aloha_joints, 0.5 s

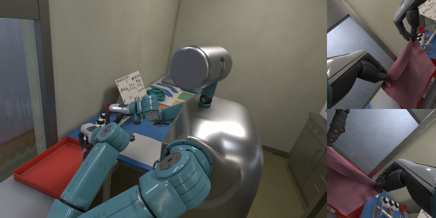R joints 47 27 -52 144 4 -111 57, 425 -111 266, 39 1 -92, 92 3 39, 0, tips 14 39 125, 22 50 125, 4 49 127. L joints 51 33 -54 144 18 -91 53, 413 63 265, 36 -16 -92, -84 36 -40, 0, tips 14 -39 125, 21 -48 125, 4 -48 125. Torso joints 381. Base. Camera 47 558 724, 19 -89 -41, -94 -28 17
[0.884, 0.579, -0.944, 2.510, 0.314, -1.594, 0.928, 0.00, 0.014, -0.039, 0.125, 0.021, -0.048, 0.125, 0.004, -0.048, 0.125, 0.825, 0.471, -0.903, 2.510, 0.063, -1.938, 0.989, 0.00, 0.014, 0.039, 0.125, 0.022, 0.050, 0.125, 0.004, 0.049, 0.127, 0.381, 0.000, 0.000, 0.000]

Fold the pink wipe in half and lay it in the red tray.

[0.883, 0.580, -0.944, 2.511, 0.313, -1.594, 0.928, 0.00, 0.019, -0.074, 0.108, 0.018, -0.026, 0.114, 0.005, -0.038, 0.119, 0.825, 0.471, -0.903, 2.510, 0.063, -1.938, 0.989, 0.00, 0.020, 0.075, 0.108, 0.019, 0.030, 0.115, 0.005, 0.036, 0.119, 0.381, 0.000, 0.000, 0.000]
